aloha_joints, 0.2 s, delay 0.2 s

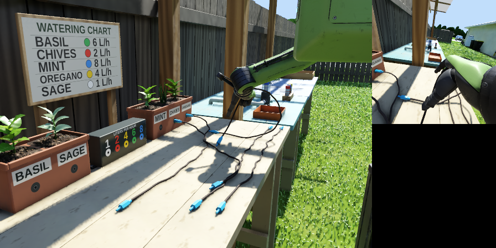R joints -34 65 116 -97 151, 298 -564 127, 33 -41 -85, -37 -88 28, 63, tips 15 -8 124, 16 97 126, 6 43 75, -10 41 66. Torso joints 815. Base. Camera 157 574 370, 28 -92 -26, -96 -29 0
[-0.595, 1.136, 2.027, -1.700, 2.628, 0.66, 0.015, -0.008, 0.124, 0.016, 0.097, 0.126, 0.006, 0.043, 0.075, -0.010, 0.041, 0.066, 0.815, 0.000, 0.000, 0.000]

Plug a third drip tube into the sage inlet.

[-0.403, 1.062, 1.896, -1.679, 2.424, 0.65, 0.015, -0.008, 0.124, 0.016, 0.093, 0.127, 0.006, 0.043, 0.074, -0.010, 0.041, 0.066, 0.815, 0.000, 0.000, 0.000]
